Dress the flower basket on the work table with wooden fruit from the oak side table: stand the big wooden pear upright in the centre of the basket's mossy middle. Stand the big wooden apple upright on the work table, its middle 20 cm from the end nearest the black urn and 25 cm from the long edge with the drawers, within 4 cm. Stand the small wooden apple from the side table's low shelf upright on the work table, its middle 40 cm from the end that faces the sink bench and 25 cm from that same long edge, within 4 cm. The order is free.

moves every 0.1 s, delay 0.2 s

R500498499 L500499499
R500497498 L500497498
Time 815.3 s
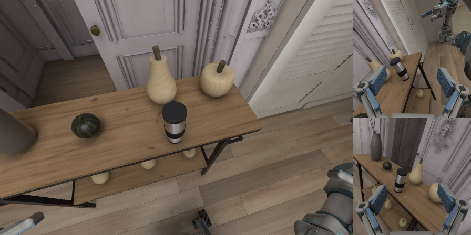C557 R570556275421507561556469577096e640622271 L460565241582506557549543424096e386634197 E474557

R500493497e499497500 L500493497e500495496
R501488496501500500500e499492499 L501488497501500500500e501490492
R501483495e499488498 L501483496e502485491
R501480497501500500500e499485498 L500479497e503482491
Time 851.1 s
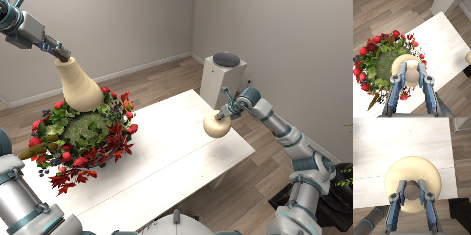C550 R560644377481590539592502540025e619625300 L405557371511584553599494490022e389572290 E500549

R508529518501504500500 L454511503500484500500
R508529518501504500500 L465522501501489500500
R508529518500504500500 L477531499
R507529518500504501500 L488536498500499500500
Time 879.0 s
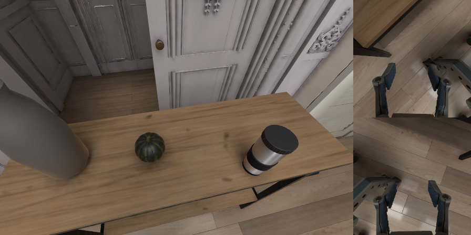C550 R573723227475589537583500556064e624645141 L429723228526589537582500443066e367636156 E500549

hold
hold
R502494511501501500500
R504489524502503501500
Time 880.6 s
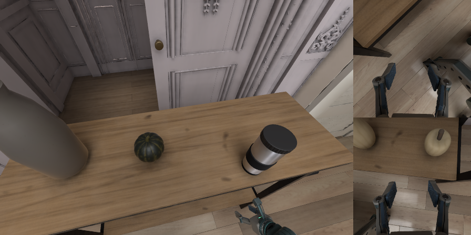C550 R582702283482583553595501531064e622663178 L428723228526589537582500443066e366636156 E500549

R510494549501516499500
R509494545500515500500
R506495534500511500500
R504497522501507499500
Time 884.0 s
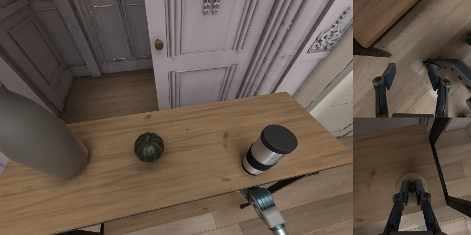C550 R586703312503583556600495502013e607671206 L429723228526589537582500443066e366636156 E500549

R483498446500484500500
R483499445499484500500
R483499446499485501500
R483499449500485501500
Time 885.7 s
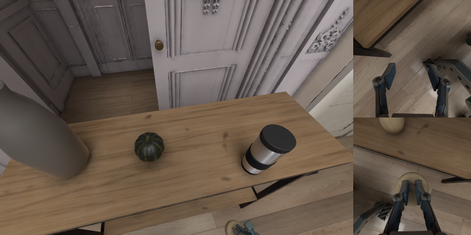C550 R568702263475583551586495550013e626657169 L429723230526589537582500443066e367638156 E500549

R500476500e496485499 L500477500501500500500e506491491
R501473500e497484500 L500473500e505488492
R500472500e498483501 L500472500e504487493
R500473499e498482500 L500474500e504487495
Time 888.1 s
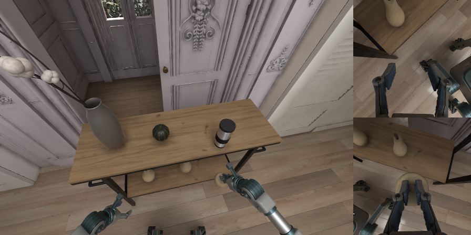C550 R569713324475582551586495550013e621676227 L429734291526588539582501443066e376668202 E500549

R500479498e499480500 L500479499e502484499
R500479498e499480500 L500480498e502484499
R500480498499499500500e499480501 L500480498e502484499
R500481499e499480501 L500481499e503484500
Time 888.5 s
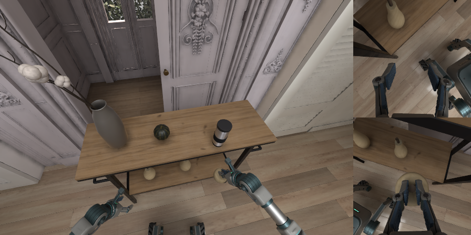C550 R569714331475582551586495550013e621677234 L429735298526589538582500443066e377670209 E500549

R500483499e498481499 L500484499e504485500
R500487499e498484499 L500487499e504488500
R501492499e499490500 L500491499e503493500
Re500496500 L500495499499500500500e502499500
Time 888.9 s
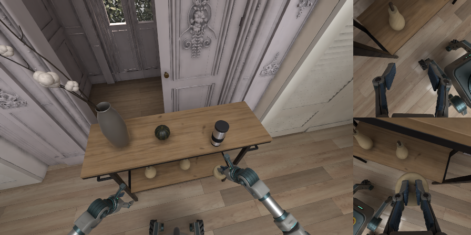C550 R569716336475583550586495551013e620677239 L429737303526589538582500443066e378671213 E500549

L500498499e501501501
hold
hold
hold
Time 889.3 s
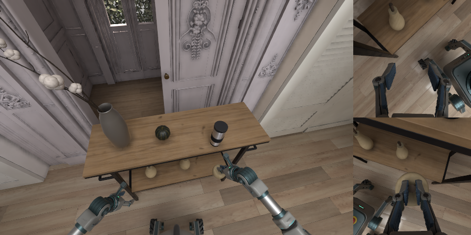C550 R569718338475583550586495551013e620677240 L429738304526589537582499443066e379673215 E500549

R497486499
R494473500
R492461500
R491453501500499500500
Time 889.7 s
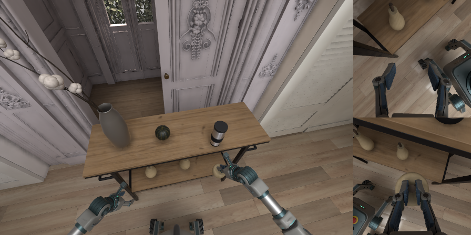C550 R568714338475583550586495551013e620677241 L429738304526589537582500443066e379673215 E500549

R490449501
R489448501500499500500
R489448501500498500500
R489448501
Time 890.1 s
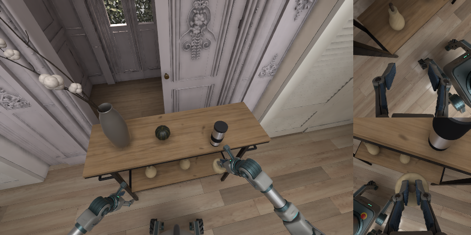C550 R564694339475583550586495551013e622674248 L429738304526589537582500443066e379673215 E500549

R489447501500499501500
R489447501
R489448501500499500500
R489448502500498500500e493477539
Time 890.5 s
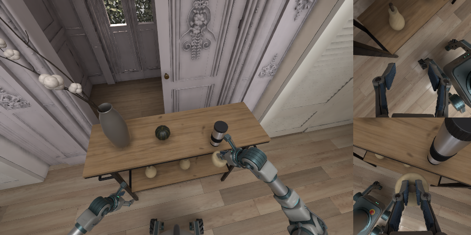C550 R559672339474583549585495553013e621669262 L429738304526589537582500443066e379673215 E500549

R488448501e501463536
R489448501501498500500e507452531
R490451500e508450525
R491456500e506452519
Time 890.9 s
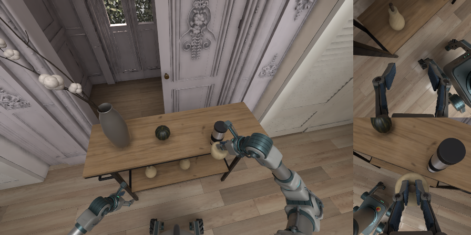C550 R554649340473583549584495554013e620658278 L429738304526589537582500443066e379673214 E500549

R493466500e503463513
R496476500500499501500e498479509
R498487500e498492505
hold
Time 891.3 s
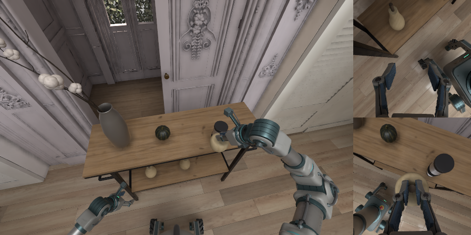C550 R551633340473583549583495555013e622638287 L429738304526589537582500443066e379672214 E500549

hold
hold
B500499499
B496497493
B488493482
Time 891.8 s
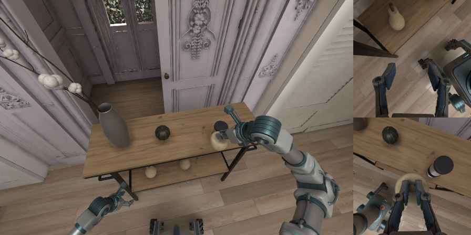C550 R550631340472583549583496556013e622635288 L429737304526589537582500443066e379672214 E500549

B478488469
B470484456
B463481446
B458478438
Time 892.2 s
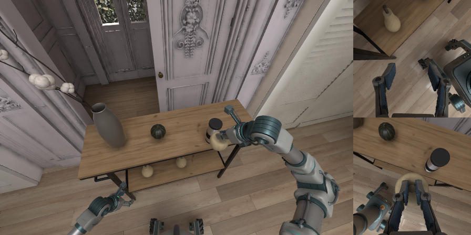C550 R551631340472583548583495556013e624635287 L431738303526589537582499443066e381672213 E500549

R502498498500500500500 B454476431
R500498498 B451475426
B449475425
B450476427
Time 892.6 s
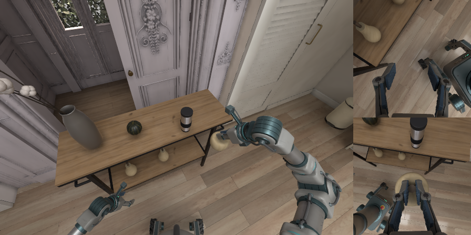C550 R551631340472583549583496555013e623635287 L430737303526589537582500443066e379673214 E500549

B453477431
B457479436
B462481443
B469484454
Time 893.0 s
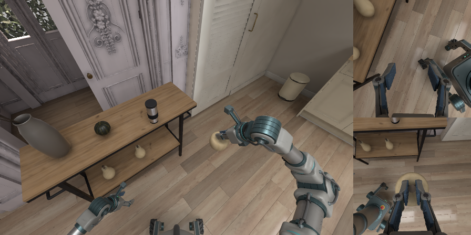C550 R550631340471583549583496556013e620635289 L428737304526589537582500443066e377672215 E500549

B477487466
B486492478
B495496490
B501498495
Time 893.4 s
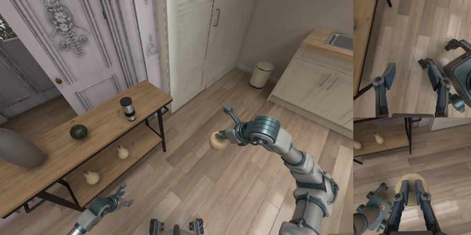C550 R549631341472582549583496556013e620635290 L428737305526589537582500443066e377672215 E500549

B505496492
B508493484
B511489476
B513486469
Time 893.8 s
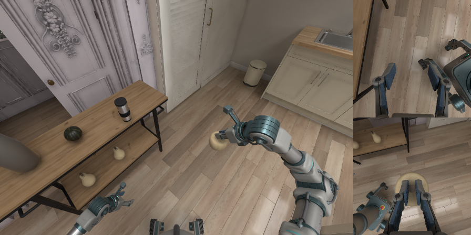C550 R550631341472583549583495556013e622635289 L429738304526589537582499443066e379672214 E500549

B516483463
B518480457
B520478451
B523476445
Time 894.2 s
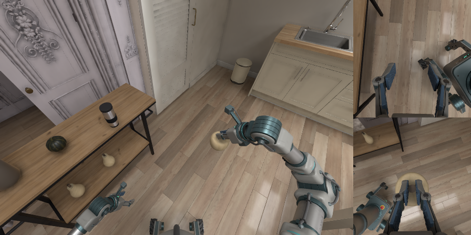C550 R551631340472583549583495555013e624635288 L430738304526589537582499443066e380673215 E500549

B525473439
B526471435
B528469431
B530467427
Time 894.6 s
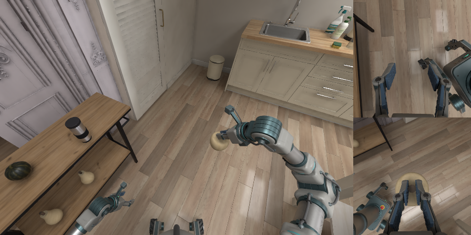C550 R551631340472583549583495555013e624635288 L430738304526589537582499443066e380673214 E500549

B531465424
B531464421
B532463419
B532462418
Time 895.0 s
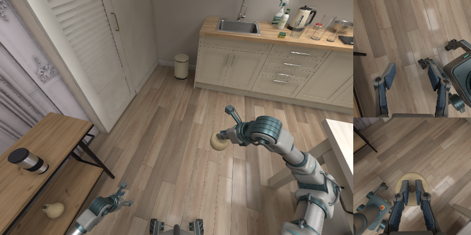C550 R551631340472583549583495555013e624635288 L430738304526589537582499443066e380673214 E500549

B533462417
B533462417
B533463418
B532463419
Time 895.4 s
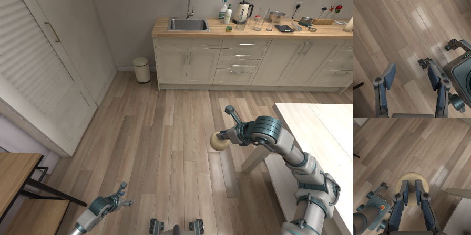C550 R551631340472583549583496555013e624635288 L430738304526589537582499443066e380673214 E500549

B532464420
B531465422
B530466426
B528467429
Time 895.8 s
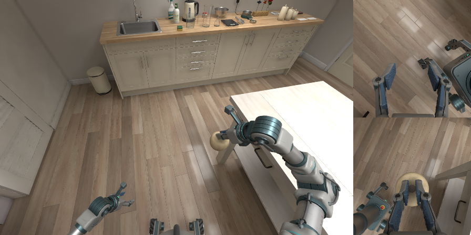C550 R551631340472583549583496556013e623635288 L430738304526589537582499443066e379672214 E500549

B527470433
B525472437
B524474442
B522477448
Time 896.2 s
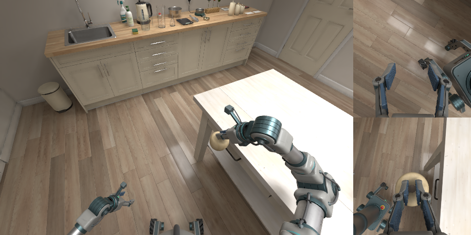C550 R550631340472583549583496556013e622635288 L429737304526589537582500443066e379672214 E500549

B519480454
B516482460
B514485466
B512488472
